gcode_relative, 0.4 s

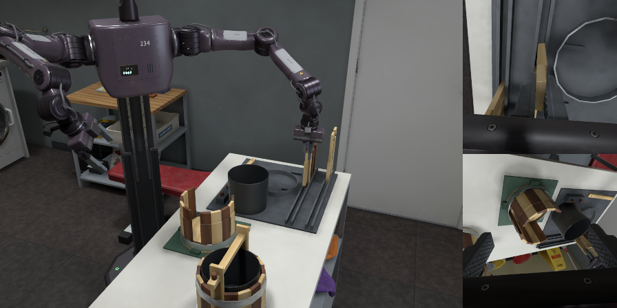R 537 -185 1217, -18 53 -82, -86 32 40, 110. L 423 585 1000, 0 0 -100, -65 -76 0, 9. Base. Camera 1727 -248 1778, -83 32 -45, 37 93 -1

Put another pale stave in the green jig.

T1 G91 G1 X0.7 Y-0.2 Z-0.3
T2 G91 G1 X38.0 Y-50.5 Z21.9 A0.0 B-0.1 C33.8 S0.0
